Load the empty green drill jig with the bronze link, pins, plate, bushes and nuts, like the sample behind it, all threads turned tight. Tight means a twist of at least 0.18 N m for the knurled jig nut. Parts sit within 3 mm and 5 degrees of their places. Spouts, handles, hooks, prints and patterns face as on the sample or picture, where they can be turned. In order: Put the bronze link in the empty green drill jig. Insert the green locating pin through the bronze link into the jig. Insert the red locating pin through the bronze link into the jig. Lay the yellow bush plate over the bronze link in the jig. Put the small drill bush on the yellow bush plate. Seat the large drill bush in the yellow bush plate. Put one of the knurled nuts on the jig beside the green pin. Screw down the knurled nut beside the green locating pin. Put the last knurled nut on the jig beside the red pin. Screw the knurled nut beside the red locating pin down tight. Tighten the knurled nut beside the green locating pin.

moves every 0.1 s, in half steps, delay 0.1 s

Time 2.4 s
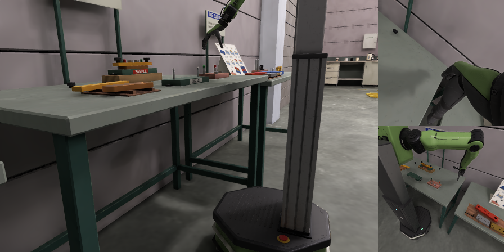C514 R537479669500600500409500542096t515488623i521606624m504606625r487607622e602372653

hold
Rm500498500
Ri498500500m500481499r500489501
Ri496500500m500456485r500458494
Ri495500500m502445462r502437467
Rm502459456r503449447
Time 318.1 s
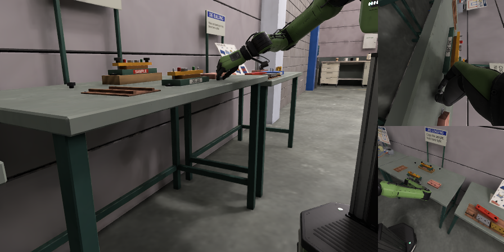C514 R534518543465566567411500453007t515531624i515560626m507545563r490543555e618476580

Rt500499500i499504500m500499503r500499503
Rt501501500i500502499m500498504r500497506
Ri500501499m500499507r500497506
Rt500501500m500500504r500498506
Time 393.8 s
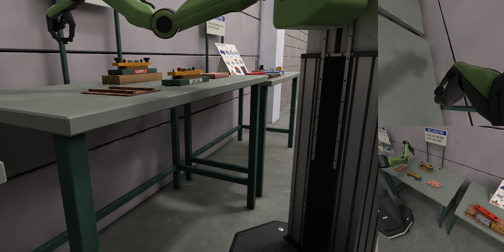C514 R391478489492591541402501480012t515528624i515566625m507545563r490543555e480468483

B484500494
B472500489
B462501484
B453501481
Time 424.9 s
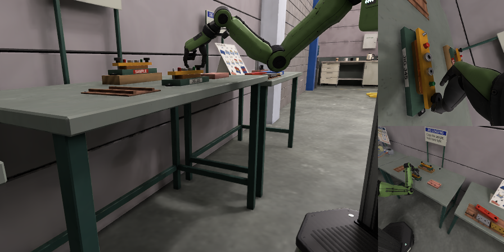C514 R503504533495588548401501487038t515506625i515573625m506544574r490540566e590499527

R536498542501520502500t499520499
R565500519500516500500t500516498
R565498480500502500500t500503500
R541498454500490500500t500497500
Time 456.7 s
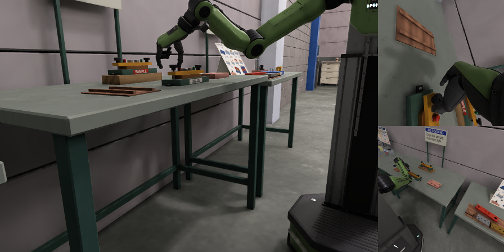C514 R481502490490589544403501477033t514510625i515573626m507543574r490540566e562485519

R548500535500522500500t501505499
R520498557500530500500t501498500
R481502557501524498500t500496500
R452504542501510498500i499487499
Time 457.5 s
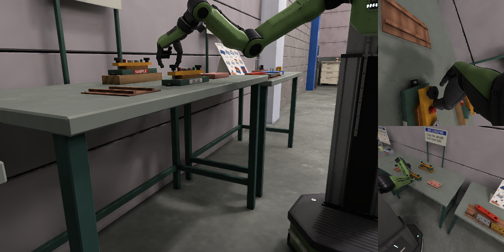C514 R479502497494589545401501485026t512516624i515572625m507543574r490540566e561484521

R549498461499492502500t510512500
R561498490500506500500t510516500
R547500532500522500500t503506500
R518498561500532500500t499500500
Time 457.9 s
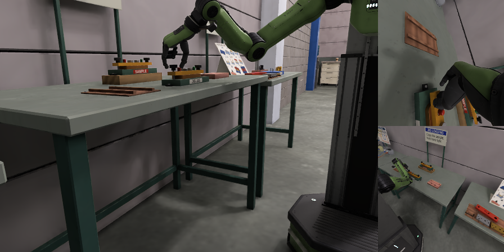C514 R487503489490589545402501478022t516521624i515573626m507543574r490540566e563488521

R480500559501524498500t498497500
R454502543i499488499
R446498504500492500500
R451500467500476500500i500499500
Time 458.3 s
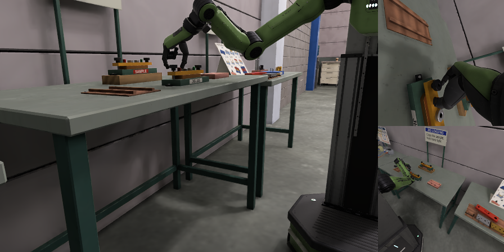C514 R485503499498589545400501493023t515521624i515574626m507543574r490540566e562485525

R482504443500472500500t500504500
R518500440499478502500
R549498461498492504500t509512500
R563498491499508502500t509516500
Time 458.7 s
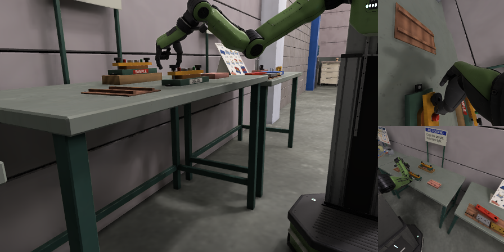C514 R482503490490589544403501476031t511512625i515573626m507543574r490540566e563487519

R550500531500522500500t503506500
R519500559500530500500t500501500
R480500559501524498500t498498500
R453502545t499498500i499489499
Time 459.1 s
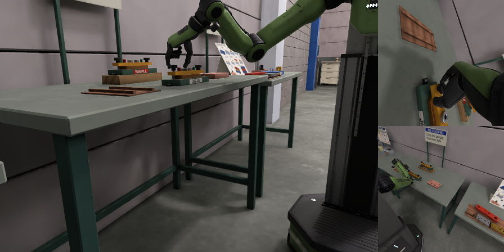C514 R489503496495589545400500490025t516523625i515582626m507543574r490540566e563486525

R445498505500492500500i500494499
R454500466500476500500t500499500i500499500
R483504442500472500500
R517502439499478502500t503505499
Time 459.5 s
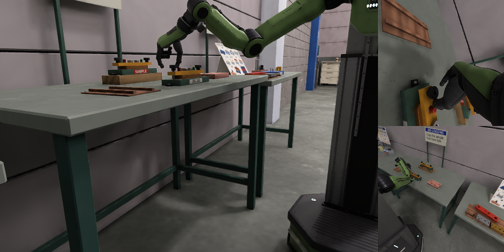C514 R480503497495589545401501485027t513516625i515572625m507543574r490540566e561484521

R549498461498492504500t509513500
R562498493499506502500t508517499
R549500533500522500500t502506500
R519500559500530500500t499500500
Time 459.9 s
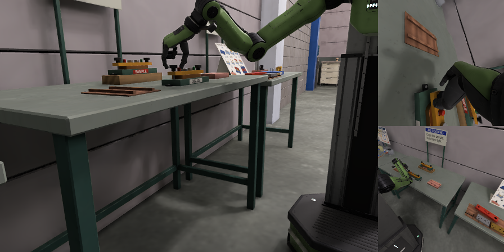C514 R487503489490589544402500478022t516522624i515573626m507543574r490540566e564488521

R481500557501524498500t498497501
R454502543i499489499
R445498505500492500500i500494499
R453500468500476500500i500499500
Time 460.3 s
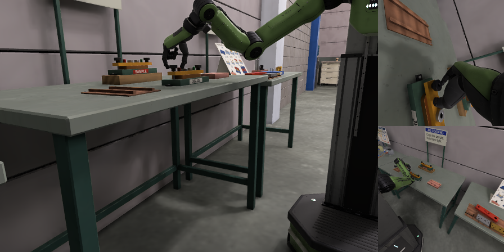C514 R485503499497589545400501493023t515521625i515574626m507543574r490540566e562485525

R482504443500472500500t501506499
R517502439499478502500t503506499
R549498461498492504500t510513499
R562498493499506502500t509517499
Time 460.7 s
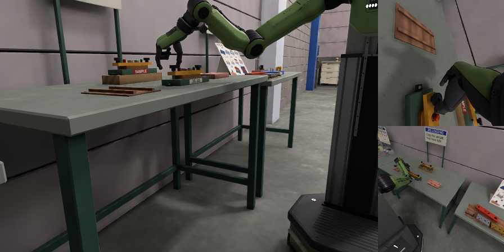C514 R482503490490589544403501476030t512513625i515573626m507543574r490540566e563487520

R547500532500522500500t503506500
R519500559500530500500t499499501
R482500558501524498500
R455502541i498489499
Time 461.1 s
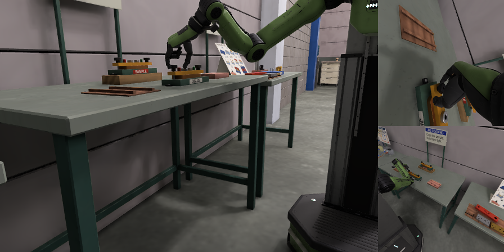C514 R489503494494589545401499488025t517523624i516583626m507543574r490540566e564488525

R446498504500492500500t499499500
R453500468500476500500i500499500
R482502443500472500500
R516504441499476502500t501507499
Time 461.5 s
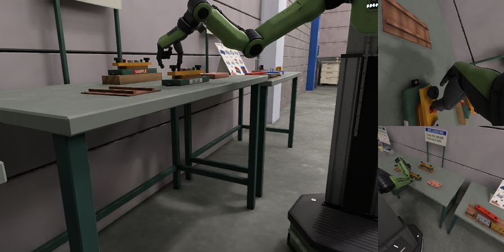C514 R480503497494589545401501485028t513515625i515573625m507543574r490540566e561484521

R547498460498490504500t508514499
R562498493499508502500t507517499
R549500533500522500500t503506499
R519500559500530500500t500499500
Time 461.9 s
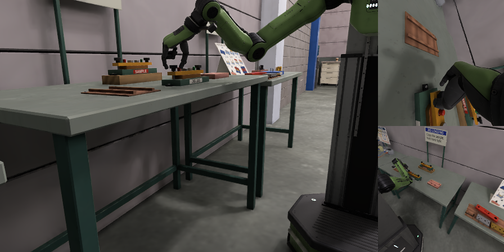C514 R489503490491589544402500480020t516524624i515573626m507543574r490540566e564488523

R481500557501524498500
R455502541t499497501i499488499
R446498504500492500500
R454500466500476500500i500499499
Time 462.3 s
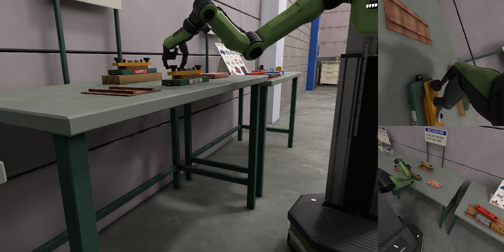C514 R484503499497589545400501493022t515521624i515573626m507543574r490540566e562485525

R482502443500472500500t499508499i500501500
R516502441499478502500t500509499
R546498462498492504500t506516499
R562498493500506500500t506518499
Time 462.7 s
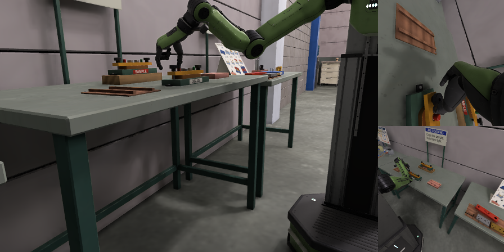C514 R481503491490589544403501477034t511509625i515573625m507543574r490540566e562486519

R547500532500522500500t502506499
R521500556500528500500t500499500
R487500534501512498500t499496501
R466502502501494498500i499488499
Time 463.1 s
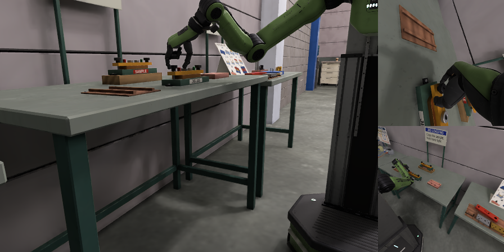C514 R489503494494589545401500487024t516524624i516583626m507543574r490540566e564488525

R474500490i500491499
R490500493500496500500i500497500
R500500496i500501500
hold
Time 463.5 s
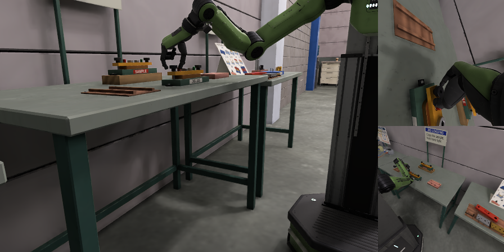C514 R484503494494589545401501485021t515521625i515571625m507543574r490540566e562486522

hold
hold
R500500500
hold
R483500503500498500500
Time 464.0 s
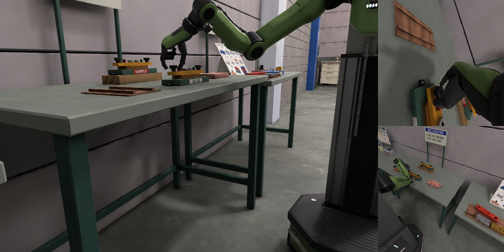C514 R484503494493589545401501484022t515521625i515573625m507543574r490540566e562486522

R455498506500494500500
R458498492500490500500
R492498464499484502500t501509499
R532498458t503517499
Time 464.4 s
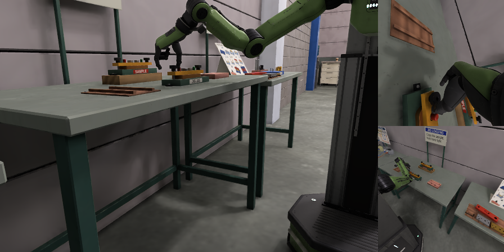C514 R479503494492589545402502479038t512505625i515573625m507543574r490540566e561484520

R562498480499502502500t505522498
R564502518501518498500t503517498
R542500552501530498500t500502500
R502498558500528500500t499496501
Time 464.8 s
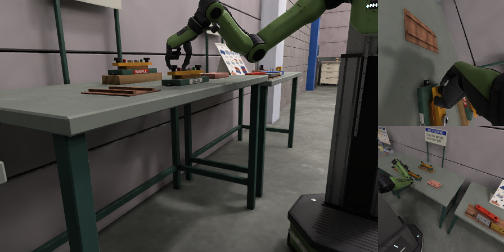C514 R490503491492589544401500483018t516527623i516577625m507543574r490540566e564488523

R462502555501518498500t499494501i499489500
R440500525501500498500i499486499
R435500484500480500500i500496500
R459502450500472500500i499500500
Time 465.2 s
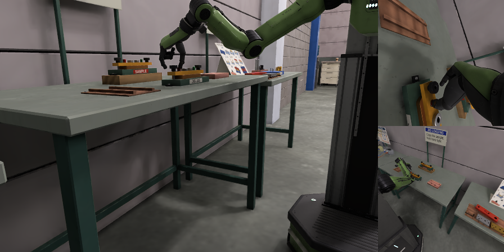C514 R482503499497589545400501490030t516512625i515571625m507543574r490540566e561485524

R496506441500474500500t500510499i500502500
R536502450498484504500t506513500
R567498473498500504500t512519500
R566500510500516500500t509518499
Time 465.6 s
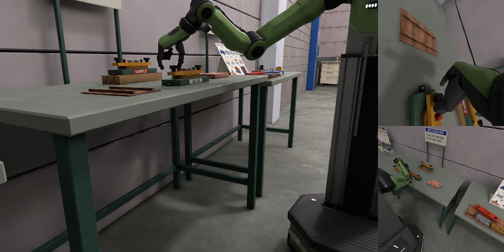C514 R483503490489589544403500476027t512516625i515573625m507543574r490540566e562486519

R541500549500530500500t502503499
R500500562500530500500t499497500
R461502557t498495501i499491500
R441500528501500498500i499486500
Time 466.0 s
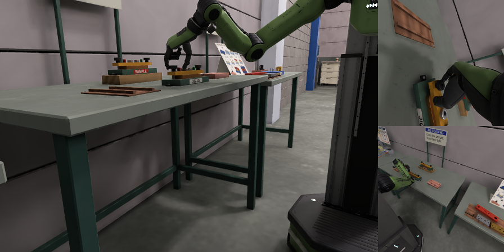C514 R486503499497589545400500493022t516522624i515576625m507543574r490540566e563486525

R437498484500480500500i500496500
R460502453500472500500i500500499
R494504440500472500500t497510499i500502500
R535500448t504514499
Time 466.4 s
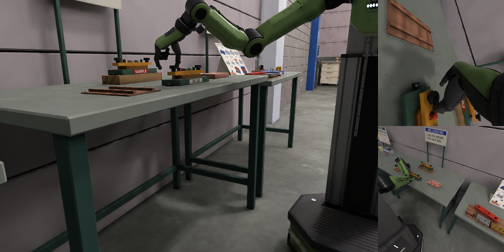C514 R478504495493589545402502480035t508508624i515572625m507543574r490540566e561484520

R564496474498500504500t509520499
R565500512499516502500t507518498
R544502548500530500500t502503500
R503500561501530498500t500496501
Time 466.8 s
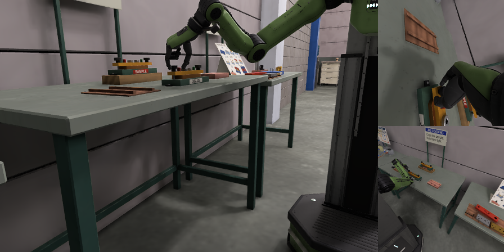C514 R490503492493589544401499486022t517526623i516582626m507543574r490540566e564488524

R462502555i499490499
R441500523500500500500i500486499
R438500483500480500500t499498500i500496499
R460502453500472500500i499500500
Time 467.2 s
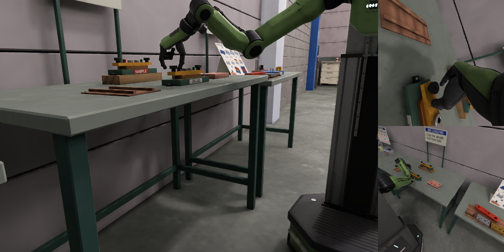C514 R482503499496589545400501491030t518513625i515572625m507543574r490540566e562485524

R496502441500474500500t497508499i500502500
R534500450499484502500t504514499
R564496474498500504500t508519499
R566500510499516502500t507517499
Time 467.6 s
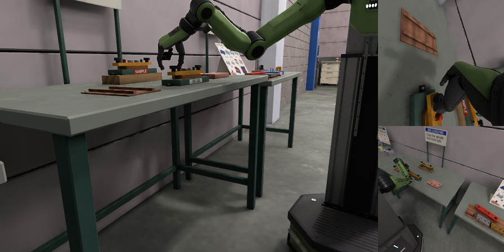C514 R483503490490589544403501476027t513516624i515573625m507543574r490540566e562486519

R544500548500528500500t502503500
R503500561501528498500t500497501
R461502557502520496500i499491500
R440500525501500498500t499497500i499486499
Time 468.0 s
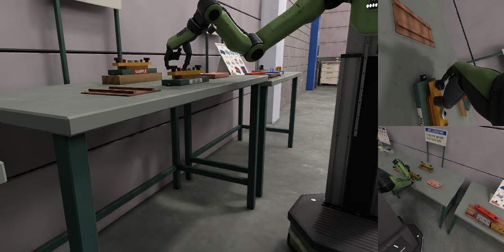C514 R488504497497589545400501492023t516523624i515579626m507543574r490540566e564488525

R437498484500480500500t499498500i499496500
R460502453502472501500i499500500
R497504439499472502500t497508499
R537500449t504513500i500501500
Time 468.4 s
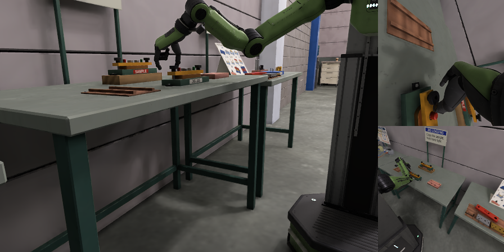C514 R478504495493589545402502480034t507509624i515572625m507543574r490540566e561484520

R564496474499500502500t510518500
R566500510500516500500t507517499
R542502548500530500500t502503500
R503500561500530500500t500497500
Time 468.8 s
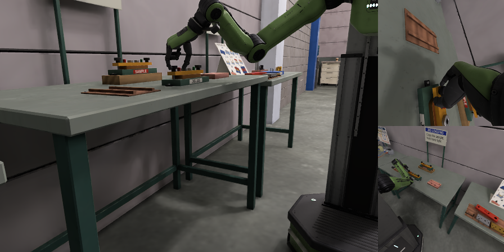C514 R490504491492589544401500483019t516525624i515576626m507543574r490540566e564489523

R461502557i499490499
R440500525501500498500t499497500i500486499
R438500483500480500500i500496500
R460502453500472500500i500501500
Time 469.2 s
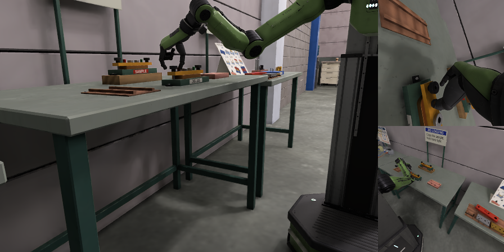C514 R482503499497589545400501491029t518513625i515571625m507543574r490540566e562485524

R496502441500474500500t497508499i500502500
R535498448499484502500t504514500
R565496472499500502500t509519500
R566500510500516500500t507518499
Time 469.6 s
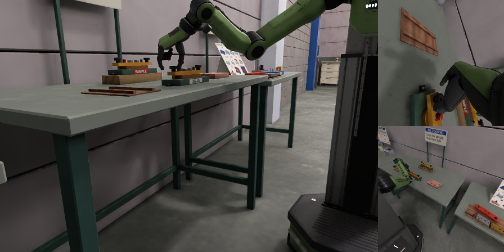C514 R483504490490589544403501476027t512517625i515573625m507543574r490540566e562486519

R544500548500528500500t502503499
R503500561500528500500t500497500
R461504557503518499500t499494501i499491500
R441500528501500498500i499486500
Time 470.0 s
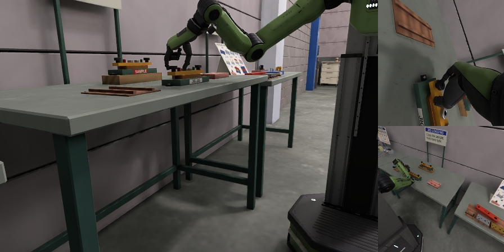C514 R488504497497589545400500492023t516523624i515579626m507543574r490540566e564488525

R437498484500480500500i499496500
R458502452500472500500i499500500
R497504439500474500500t496507499i500501500
R537500449t504514499
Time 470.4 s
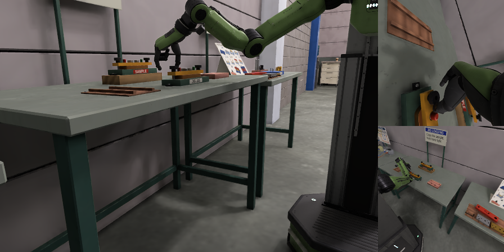C514 R478504495493589545402502480035t508508624i515572626m507543574r490540566e561484520

R565496472498500504500t509519499
R566498510500516500500t507517499
R544500548500528500500t502503500
R504500548500522500500t500497501
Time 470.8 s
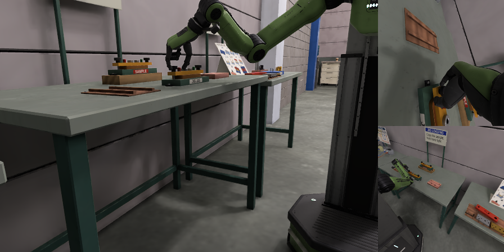C514 R490504491492589544401500483019t516526624i516576626m507543574r490540566e564489523

R468504521502502496500t499495501
R463500499501490498500i499486498
R479498493i500493499
Ri500499500
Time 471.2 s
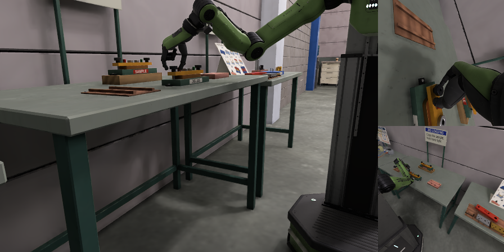C514 R485504495494589545401501485021t515521625i515572625m507543574r490540566e563487523

R502500496i500502501
hold
R501500498i500501500
hold
hold
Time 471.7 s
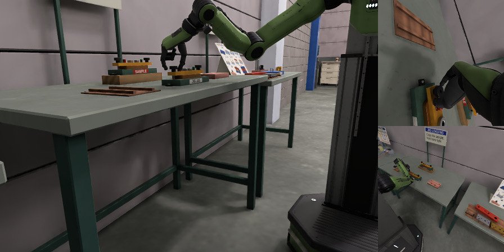C514 R484504495494589545401501485022t515521625i515573626m507543574r490540566e563486523

R501498498500498500500
R502496496
hold
hold
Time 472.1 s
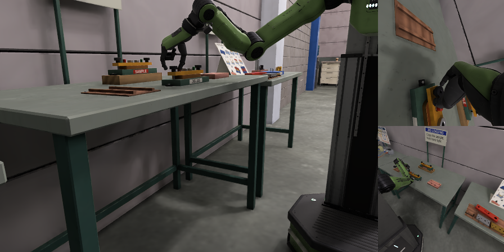C514 R484504494493589545401501484022t515521625i515573625m507543574r490540566e563486522

R500500500
hold
Rt500506500i500495500
hold
Rt500506500i500495500
Rt500500499i500494500
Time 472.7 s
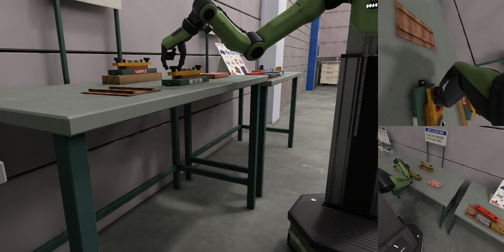C514 R484504494493589545401501484016t515525625i515569626m507543574r490540566e563486522

hold
Ri500494500
Rt500510498i501492498
Rt502528491i504476490m500500498r500500498
Rt505542481i508462479m500500497r500500497
Rt506545478i509459476m500500497
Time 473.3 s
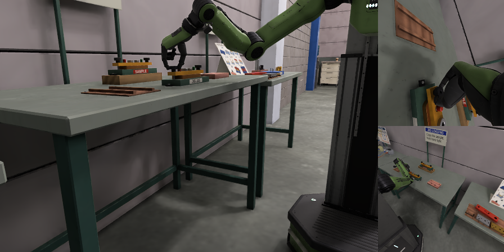C514 R484504494493589545401501484013t515526624i515564625m507543573r490540566e563486522

R500498500496506500500t505545478i509459476m500500497r500500497
R499498502489518499500m500500497r500500497
R497498503485526500500m500500497
R498498504483530499500m500500497r500500497
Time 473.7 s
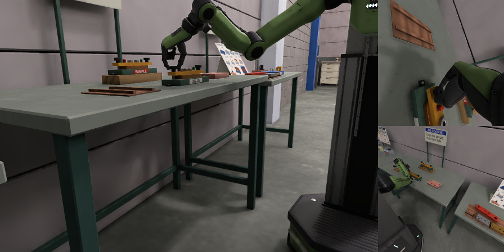C514 R484504494496591542401500490011t515527624i515563625m507544569r490540561e562486522

R498498504483530499500
R498498504484528501500m500500497r500501497
R500498504486528502500
R500498504486530502500t508545477m500500497r500501498
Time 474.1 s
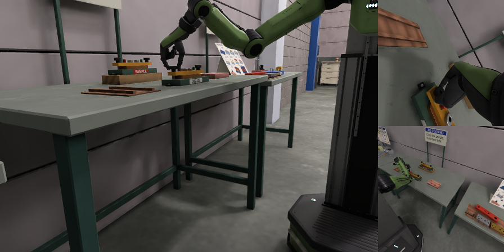C514 R484504494504595530401500512011t513527624i515563625m507544566r490541558e561484520

R500498504488524501500
hold
Rm500501499r500502499
R500500500500500500500
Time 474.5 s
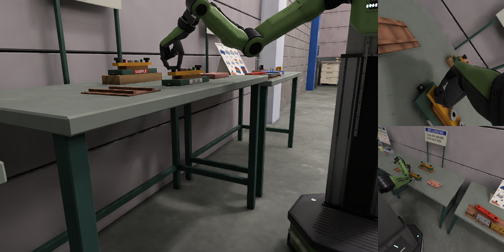C514 R484504494507597521404501527011t514527624i515563625m507544563r490541556e560483519

hold
R502498501497506501500
R501498503492518503500
R502498505487528505500
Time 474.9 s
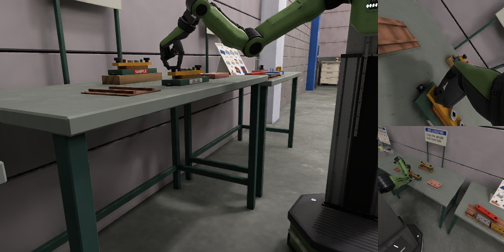C514 R484504494507598520404501529012t514527624i515564625m507545563r490543556e560483519

R502498505486530507500
R502498505486530507500
R502498505486530507500
R502498505485530509500
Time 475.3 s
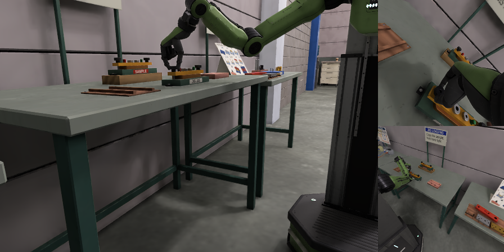C514 R485504495505599509412500548012t515528624i515564625m507545563r490543556e560483520

R503498503487530509500
R503498503490522508500
hold
hold
